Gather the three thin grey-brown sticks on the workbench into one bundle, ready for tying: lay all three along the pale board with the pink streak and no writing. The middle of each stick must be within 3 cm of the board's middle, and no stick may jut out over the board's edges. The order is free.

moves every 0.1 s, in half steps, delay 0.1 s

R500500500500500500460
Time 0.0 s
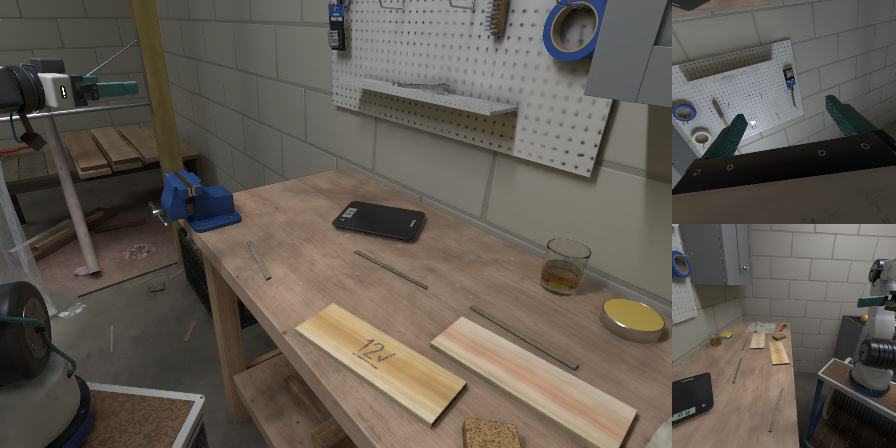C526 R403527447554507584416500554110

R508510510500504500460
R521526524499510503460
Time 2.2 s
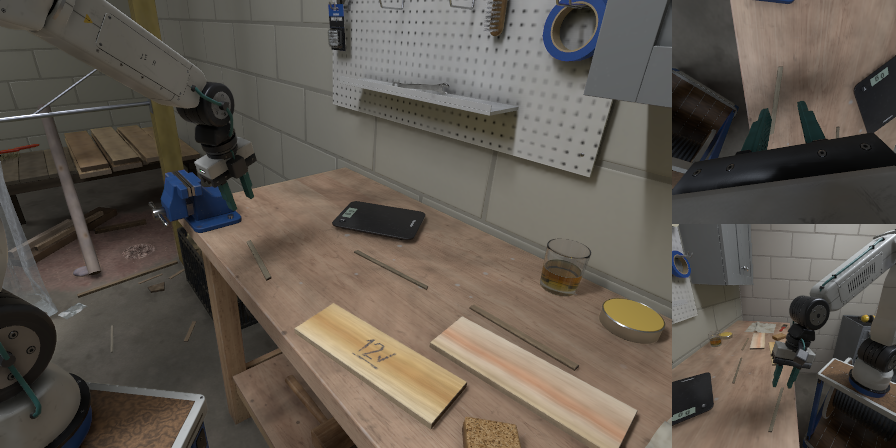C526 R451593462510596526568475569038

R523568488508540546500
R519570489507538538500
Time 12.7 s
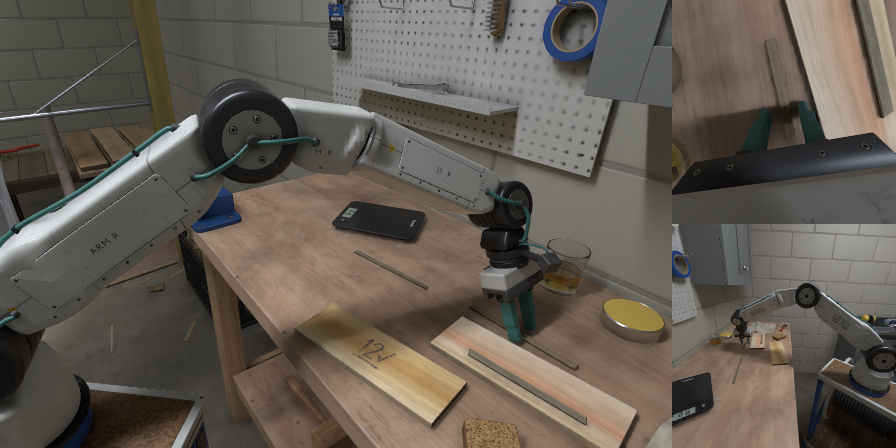C526 R585624394524592469422500438038

R499500498500500500462
hold
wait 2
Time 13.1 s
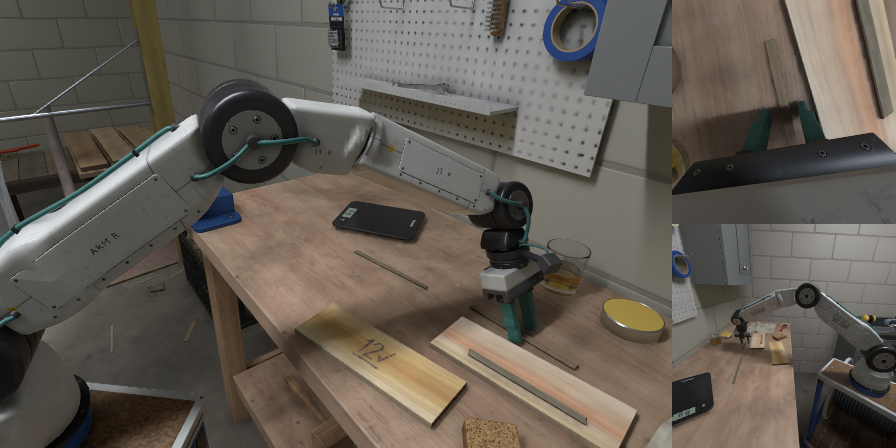C526 R585624394524592469422500438038

hold
hold
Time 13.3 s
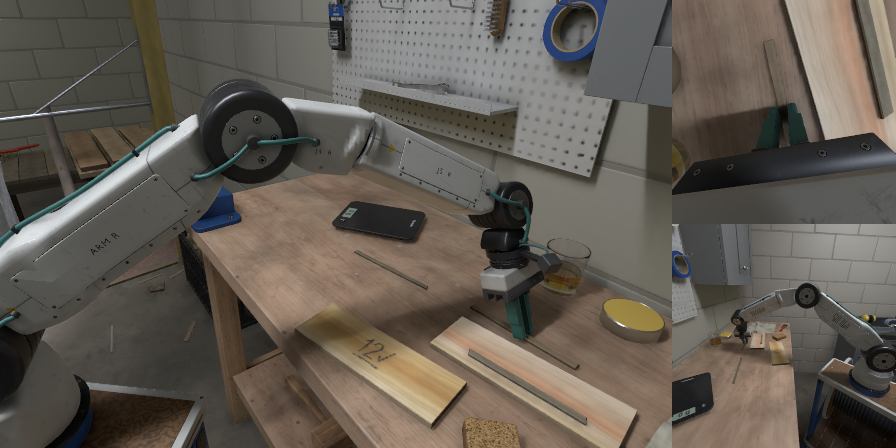C526 R585624394524592469422500438013

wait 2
R498482501
R497464497
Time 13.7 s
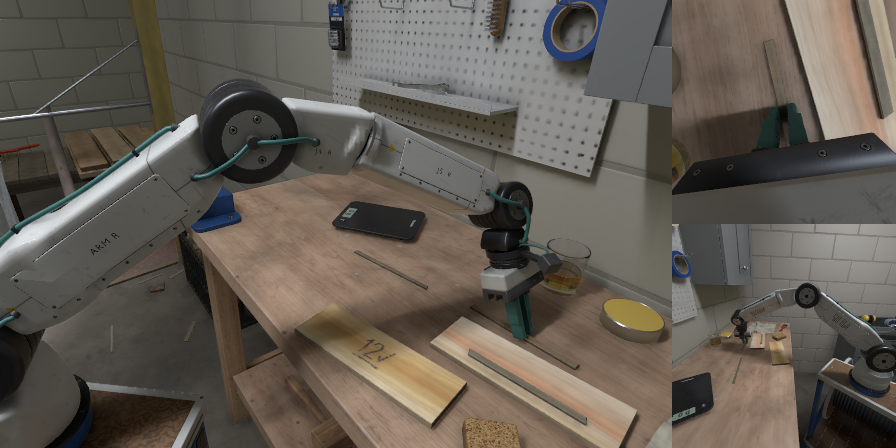C526 R584624394524592469422500438013

R493452479500496500500
R488454460500494500500
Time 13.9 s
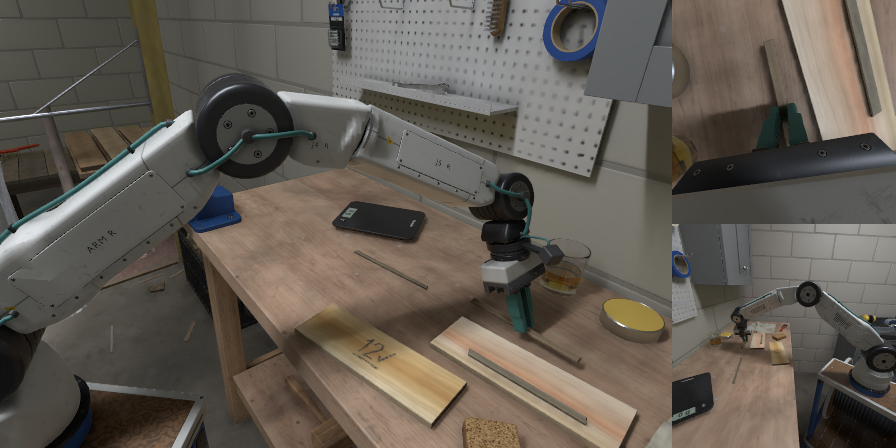C526 R584619393524592469422500437013

R480466437500494500500
R475486422500492500500
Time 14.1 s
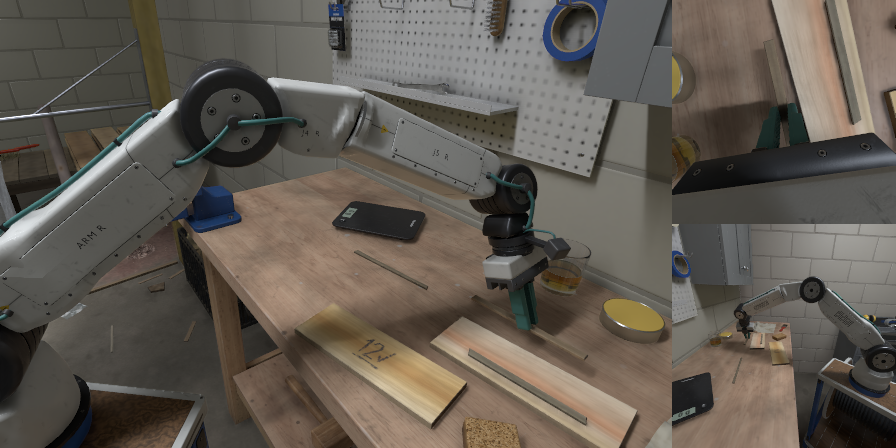C526 R582614388526592470424500435013

R475500422500492500500
R479512435500494500500
